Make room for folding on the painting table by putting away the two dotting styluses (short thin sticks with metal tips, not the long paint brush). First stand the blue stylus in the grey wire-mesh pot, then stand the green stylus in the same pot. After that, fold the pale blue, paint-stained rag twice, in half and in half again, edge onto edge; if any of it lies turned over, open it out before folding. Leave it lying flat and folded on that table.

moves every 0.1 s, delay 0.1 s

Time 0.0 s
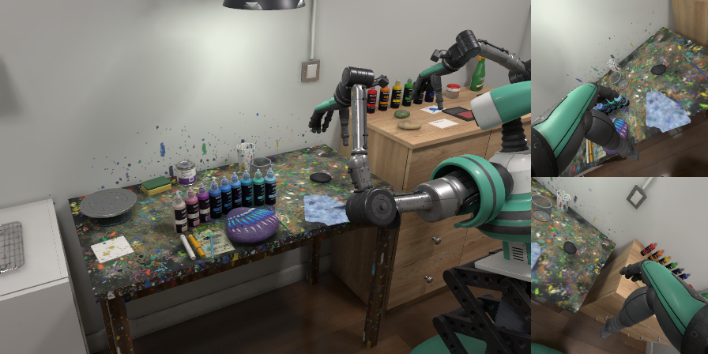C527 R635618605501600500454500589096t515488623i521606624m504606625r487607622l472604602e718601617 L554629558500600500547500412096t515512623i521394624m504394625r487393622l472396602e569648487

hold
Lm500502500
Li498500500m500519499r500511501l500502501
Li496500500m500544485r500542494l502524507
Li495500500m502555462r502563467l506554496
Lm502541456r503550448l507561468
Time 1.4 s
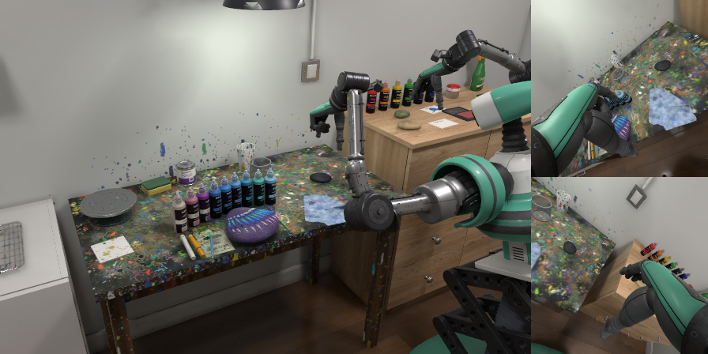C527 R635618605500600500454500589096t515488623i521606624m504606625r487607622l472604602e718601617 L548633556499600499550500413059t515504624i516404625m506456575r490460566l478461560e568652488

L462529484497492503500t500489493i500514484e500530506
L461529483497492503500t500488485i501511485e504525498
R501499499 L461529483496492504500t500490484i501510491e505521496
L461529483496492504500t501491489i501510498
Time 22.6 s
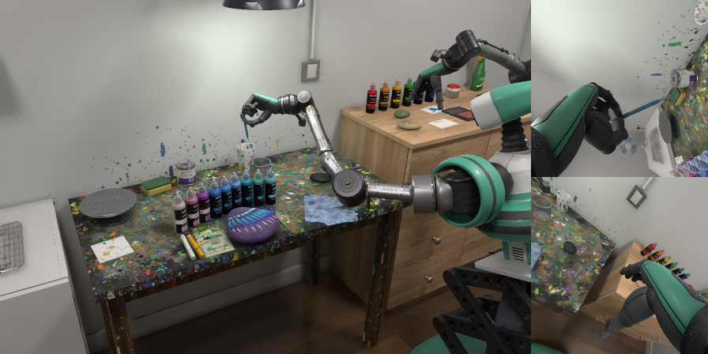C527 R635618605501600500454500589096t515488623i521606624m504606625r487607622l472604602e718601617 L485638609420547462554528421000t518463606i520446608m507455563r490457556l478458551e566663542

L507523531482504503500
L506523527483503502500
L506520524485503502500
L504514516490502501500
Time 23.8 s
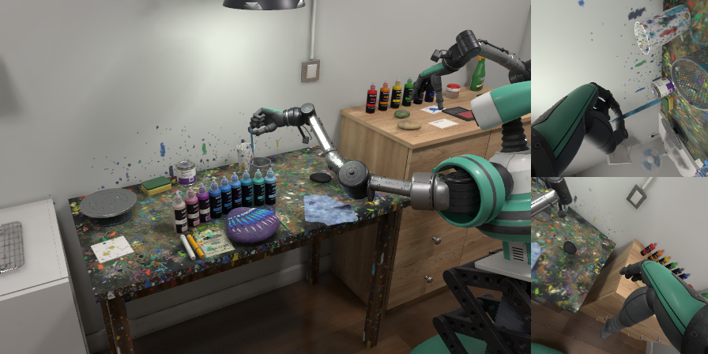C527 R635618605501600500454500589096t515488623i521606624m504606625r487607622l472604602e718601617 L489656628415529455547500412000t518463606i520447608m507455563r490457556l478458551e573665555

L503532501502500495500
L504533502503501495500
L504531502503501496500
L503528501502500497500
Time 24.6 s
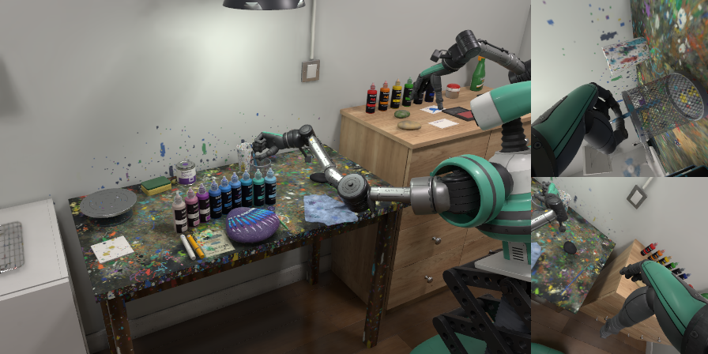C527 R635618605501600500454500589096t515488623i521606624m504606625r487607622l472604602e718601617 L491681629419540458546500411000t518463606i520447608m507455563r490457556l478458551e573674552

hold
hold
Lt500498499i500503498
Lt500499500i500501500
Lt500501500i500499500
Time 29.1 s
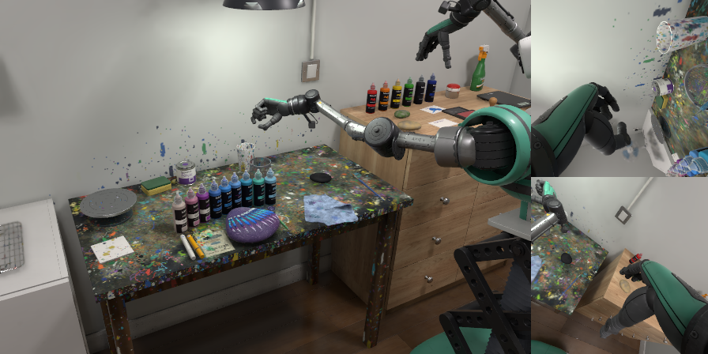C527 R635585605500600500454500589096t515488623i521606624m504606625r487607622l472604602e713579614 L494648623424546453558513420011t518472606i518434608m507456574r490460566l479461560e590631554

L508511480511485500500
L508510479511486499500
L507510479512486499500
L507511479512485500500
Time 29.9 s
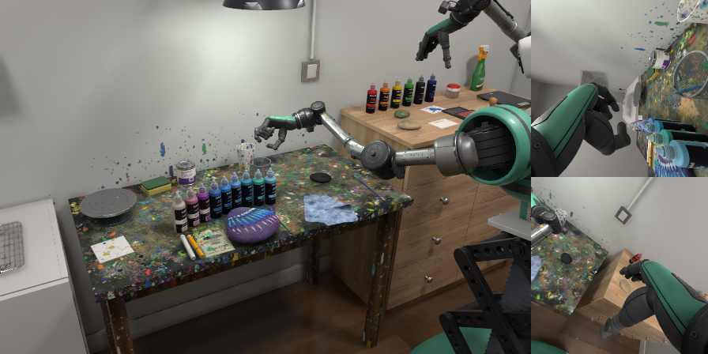C527 R635585605500600500454500589096t515488623i521606624m504606625r487607622l472604602e713579614 L502659604447565445585535460011t518472606i518434608m507456574r490460566l479461560e588644546

L507509477511485500500
L507509478511486499500
L508509478511486499500
L508509477512485500500
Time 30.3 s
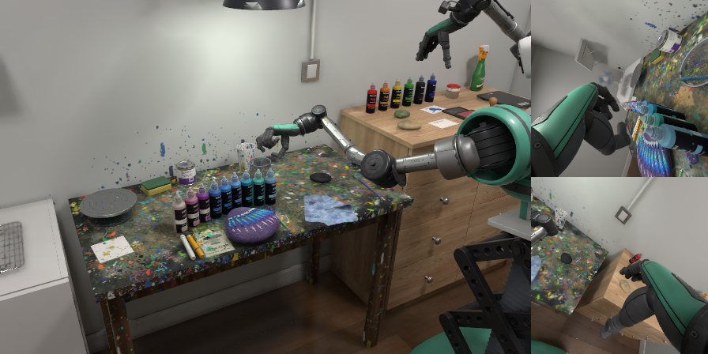C527 R635585605500600500454500589096t515488623i521606624m504606625r487607622l472604602e713579614 L505663595459575448591540485011t518472606i518434608m507456574r490460566l479461560e588649542

L508509477512485500500
L508508477511486499500e498507489
L507509477511486499500
L507510477511486499500
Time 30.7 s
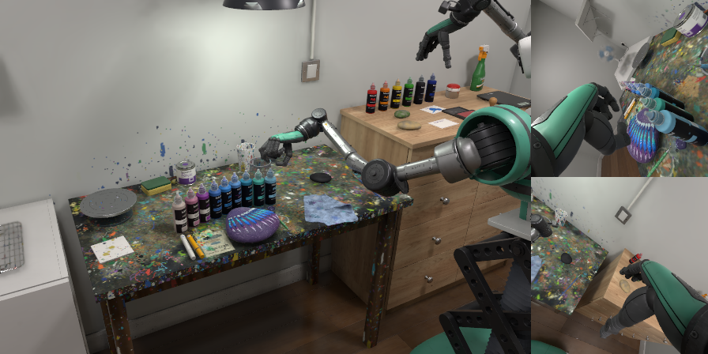C527 R635585605500600500454500589096t515488623i521606624m504606625r487607622l472604602e713579614 L509668585470584455591540512011t518472606i518434608m507456574r490460566l479461560e588654537

L508511478511486499500
L508511478512485500500
L507512479512485500500
L507514479511486499500
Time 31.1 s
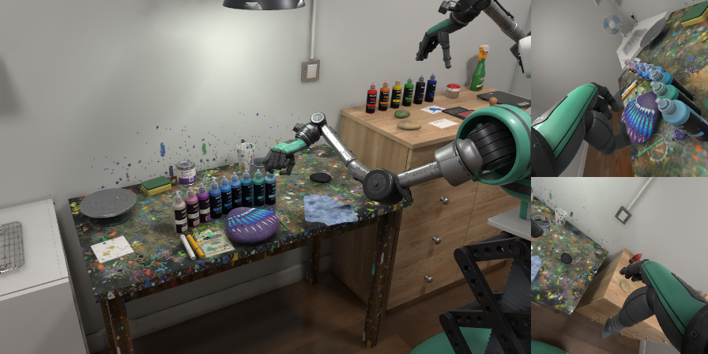C527 R635585605500600500454500589096t515488623i521606624m504606625r487607622l472604602e713579614 L513673576478591465585535538011t518472606i518434608m507456574r490460566l479461560e589659531

L507516480511486499500
L507517481511486499500
L506517482511486500500
L506518482511485500500
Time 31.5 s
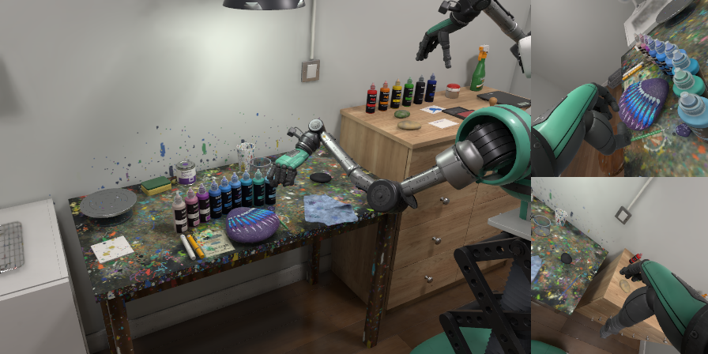C527 R635585605500600500454500589096t515488623i521606624m504606625r487607622l472604602e713579614 L516680567485596478575525561011t518472606i518434608m507456574r490460566l479461560e591664527

L506519482512485499500
L506519484512486499500
L506520484511486500500
L506520484511486500500
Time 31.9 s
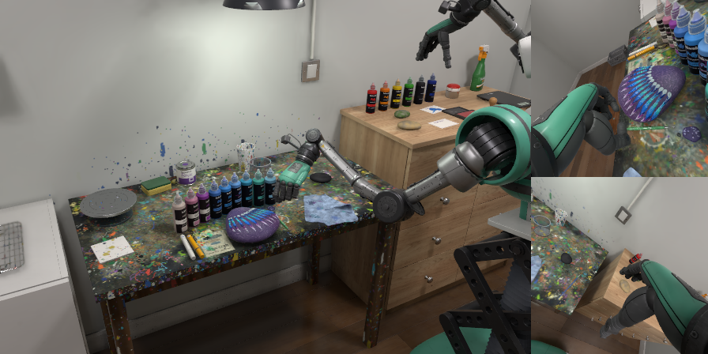C527 R635585605500600500454500589096t515488623i521606624m504606625r487607622l472604602e713579614 L519689560489599493560512579011t518472606i518434608m507456574r490460566l479461560e595669524

L505518485510487499500
L503511491506492500500
L501504497502497500500
hold
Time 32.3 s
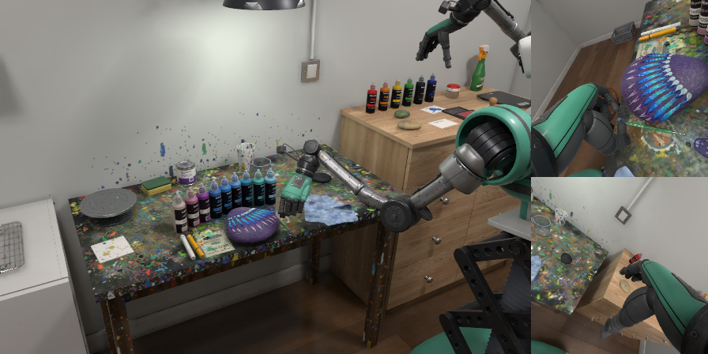C527 R635585605500600500454500589096t515488623i521606624m504606625r487607622l472604602e713579614 L521696555489599505545501589011t518472606i518434608m507456574r490460566l479461560e600673521

hold
L500511500500501500500
L501524499e504505494
L501527499500501500500
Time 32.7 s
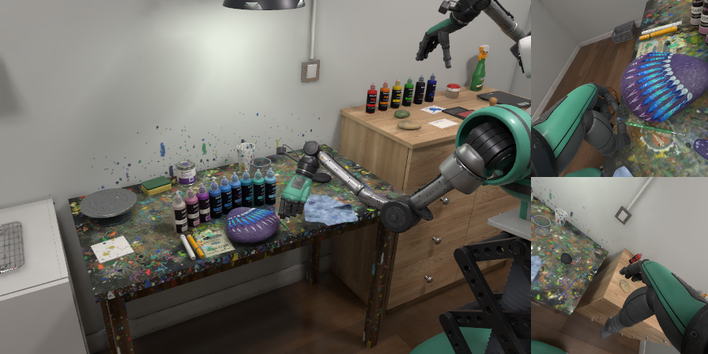C527 R635585605500600500454500589096t515488623i521606624m504606625r487607622l472604602e713579614 L521698555489599505545500589011t518472606i518434608m507456574r490460566l479461560e600674521

L500523499
L501518499
L501513499
L500507500
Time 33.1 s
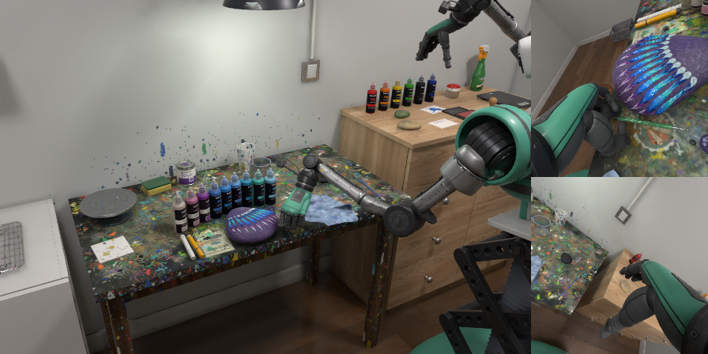C527 R635585605500600500454500589096t515488623i521606624m504606625r487607622l472604602e713579614 L521709555489599505545500589011t518472606i518434608m507456574r490460566l479461560e602676519

L500502500
hold
hold
L502502501500503499500t499500501
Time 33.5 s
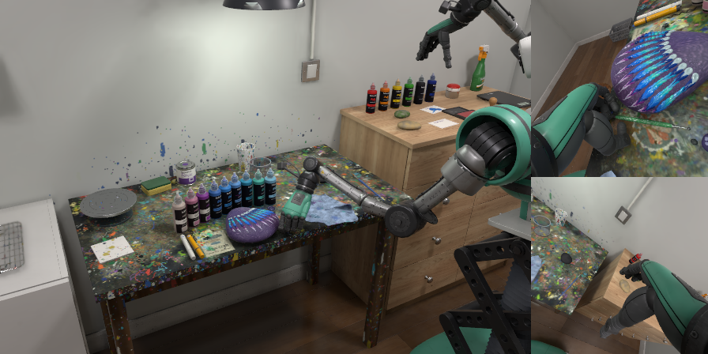C527 R635585605500600500454500589096t515488623i521606624m504606625r487607622l472604602e713579614 L521710555489599506545500589011t518472606i518434607m507456574r490460566l479461560e603676519

L505502503500508499500
L508501505500512499500
L510501506500514499500t499502501
L510502507500514500500
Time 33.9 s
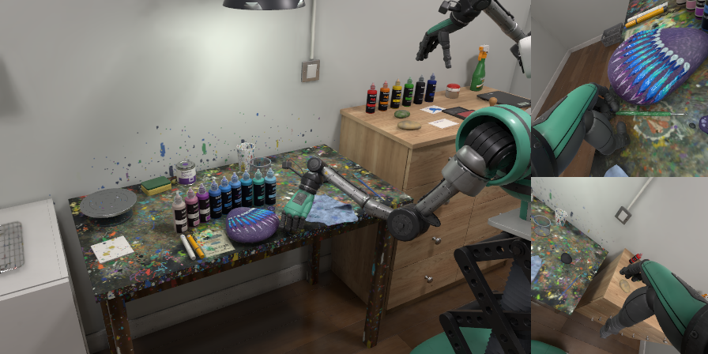C527 R635585605500600500454500589096t515488623i521606624m504606625r487607622l472604602e713579614 L524710556490599507556500583010t517471606i518434607m507456574r490460566l479461560e604677517

L509502506500514500500
L507502505500511500500
L504501503
L499502501t500502501
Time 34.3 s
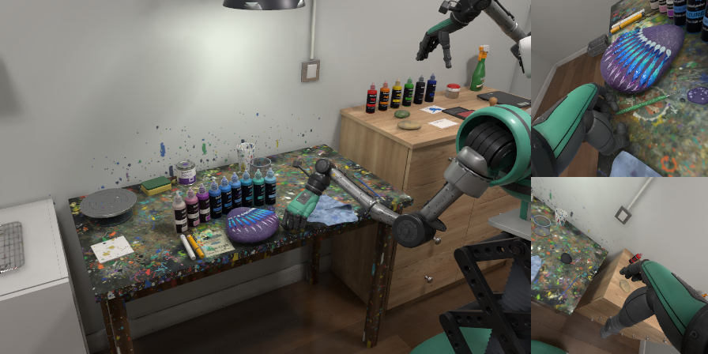C527 R636585605500600500454500589096t515488623i521606624m504606625r487607622l472604602e713579614 L527710558491599509570500572011t517471606i518434607m507456574r490460566l479461560e607680512

L494502501i499501501
L492501500
hold
L498502500
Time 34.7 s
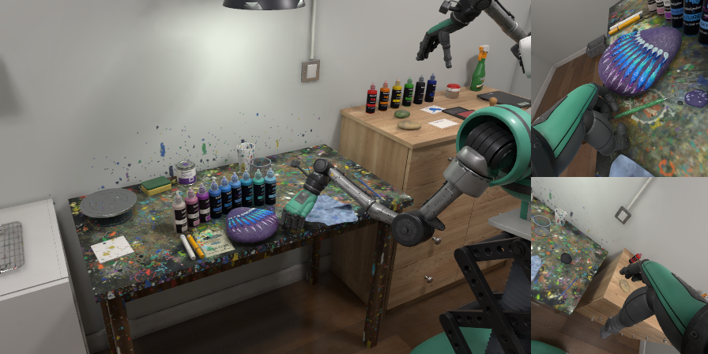C527 R636585605500600500454500589096t515488623i521606624m504606625r487607622l472604602e713579614 L525710559491599509570500572011t517472607i518436608m507456574r490460566l479461560e606679513

Lt501501500i499499501
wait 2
Lt500495500i500505500
hold
Li501505500
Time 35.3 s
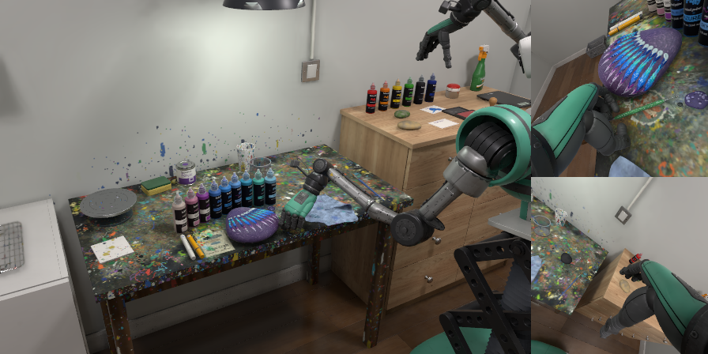C527 R635585605500600500454500589096t515488623i521606624m504606625r487607622l472604602e713579614 L524710559491599509570500572011t517472607i518436608m507456574r490460566l479461560e606679513

Lt500497500i500505500
Li500505500
Lt500497500i500505500
Lt500497500i500504500
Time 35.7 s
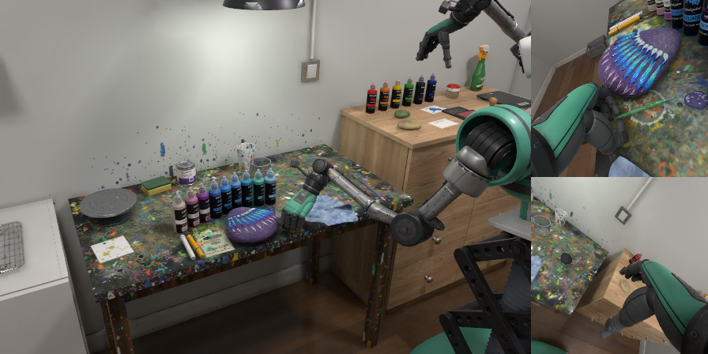C527 R635585605500600500454500589096t515488623i521606624m504606625r487607622l472604602e713579614 L524710559491599509570500572002t517467606i519443608m507456574r490460566l479461560e606679513

Lt500496500i500504500
L501502500t500499500
Li500501499
Lt501498498i501503498m500500498r500500498l500500498
Lm500500497r500500497l501500497
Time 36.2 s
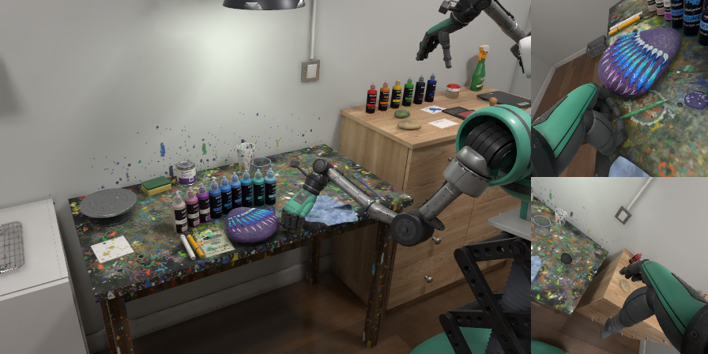C527 R635585605500600500454500589096t515488623i521606624m504606625r487607622l472604602e713579614 L524710559491599509570500572000t517465606i519447608m507456574r490460566l479461560e606679513

Lt501496499i501504499m500500497
Lt500496499m500500497r500500497l501499497
L500502500t500495498i500505498m500500497r500500497
hold
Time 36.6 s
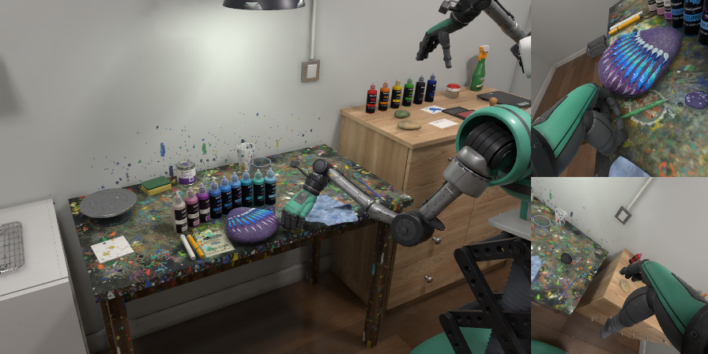C527 R636585605500600500454500589096t515488623i521606624m504606625r487607622l472604602e713579614 L524710559491599509570500572000t518464606i520447607m507456570r490460563l479461556e606679513

Lt501494498i501506497m500500497r500499497l500500498
hold
Lt500494498m500500497r500499497l500500498
hold
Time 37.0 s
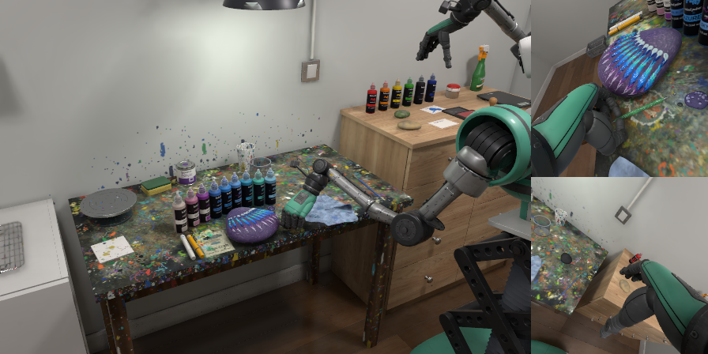C527 R636585605500600500454500589096t515488623i521606624m504606625r487607622l472604602e713579614 L524710559491599509570500572000t518464606i519447607m507456567r490459559l479460554e606679513

Lm500500497r500499498l500499498
hold
hold
L500495500m500499499r500499499l500499499
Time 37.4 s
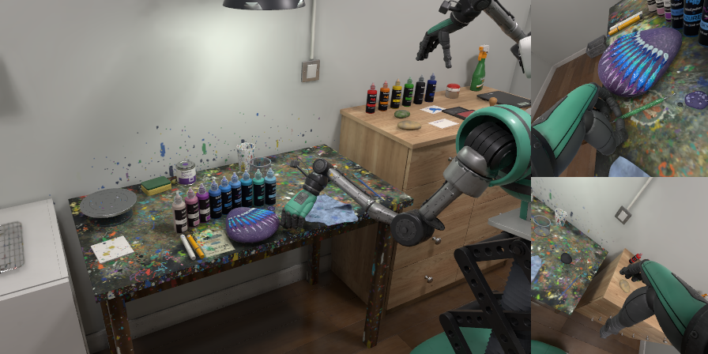C527 R636585605500600500454500589096t515488623i521606624m504606625r487607622l472604602e713579614 L524710559491599509570500572000t518464606i519447607m507456563r490458557l478459552e606679513

L500486500
L500475500
L501467500499501500500
L501463501497503501500
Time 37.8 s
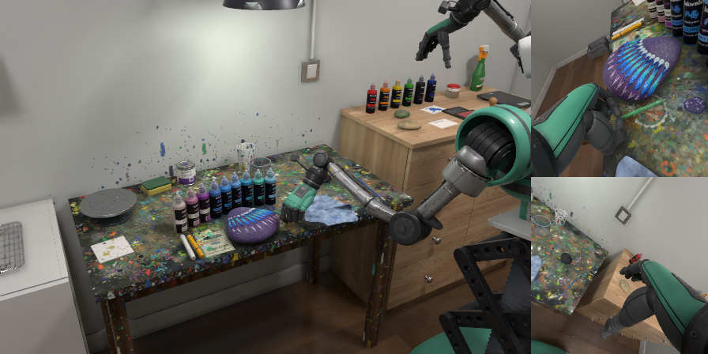C527 R635585605500600500454500589096t515488623i521606624m504606625r487607622l472604602e713579614 L524703559492599508570500572000t517464606i519447608m507455562r490457556l478458551e604678513

L500463502494506502500
L500467502491510504500
L501470502489512505500
L501472502488513505500
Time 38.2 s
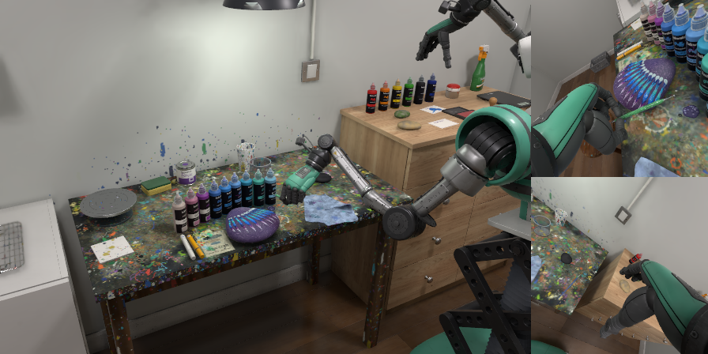C527 R635585605500600500454500589096t515488623i521606624m504606625r487607622l472604602e713579614 L524688559488599499577510563000t517464606i519447608m507455562r490457556l478458551e600675513

L501471502488513505500e486490491
L501471503488513505500e485489491
L500472504488513505500
L499472505488513505500
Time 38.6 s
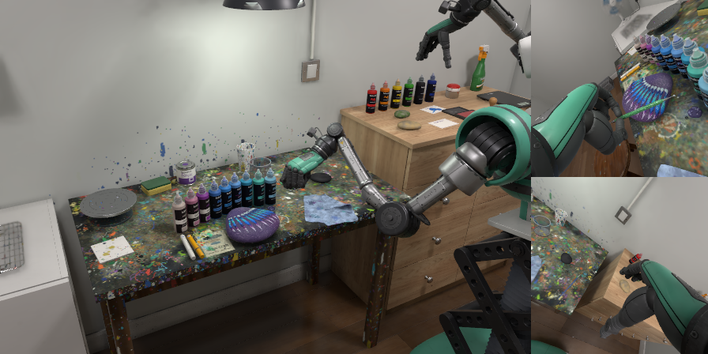C527 R635585605500600500454500589096t515488623i521606624m504606625r487607622l472604602e713579614 L524675560479596484586526543000t517464606i519447608m507455562r490457556l478458551e594671510

L499472507488513505500
L498474510488514505500
L497475513488514505500
L496478516488513505500
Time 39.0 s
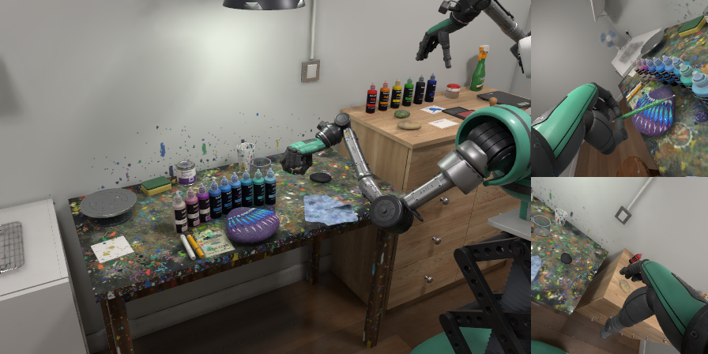C527 R635585605500600500454500589096t515488623i521606624m504606625r487607622l472604602e713579614 L523663563467590472590539519000t517464606i519447608m507455562r490457556l478458551e589666509

L494479518489513505500
R500500500 L493482520489513505500
L493484522488514505500
L492486523488514506500
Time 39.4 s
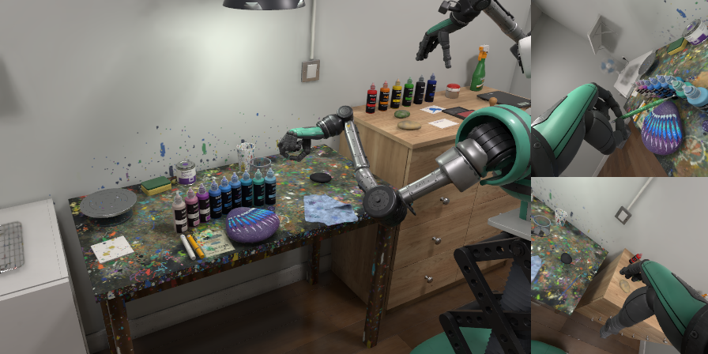C527 R635585605500600500454500589096t515488623i521606624m504606625r487607622l472604602e713579614 L520654571455581464588546493000t517464606i519447608m507455562r490457556l478458551e584661511

L492488524489513506500
L492491525489513505500
L491492526488514505500
L491493525488514505500
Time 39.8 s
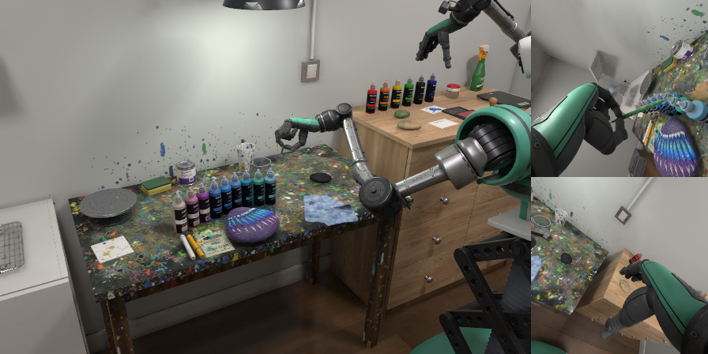C527 R635585605500600500454500589096t515488623i521606624m504606625r487607622l472604602e713579614 L516649581441570460581549467000t517464606i519447608m507455562r490457556l478458551e582657514

L491494525489514505500e495490504
L491495526489514505500
L490496526489514506500
L490499526489514506500
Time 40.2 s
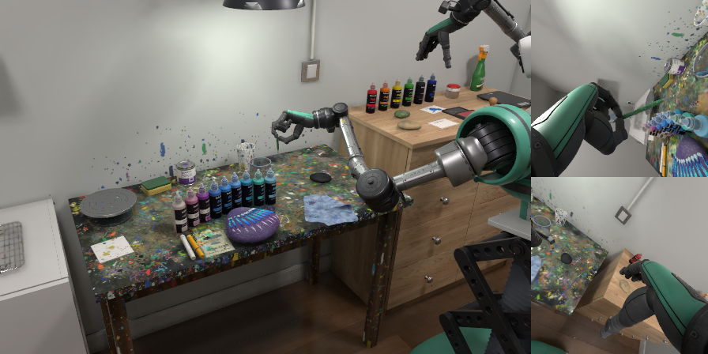C527 R635585605500600500454500589096t515488623i521606624m504606625r487607622l472604602e713579614 L511645593428558461568546443000t517464606i519447608m507455562r490457556l478458551e580653517

L490500525488514505500
L490502525488514505500
L490503525489514505500
L490504525489514505500
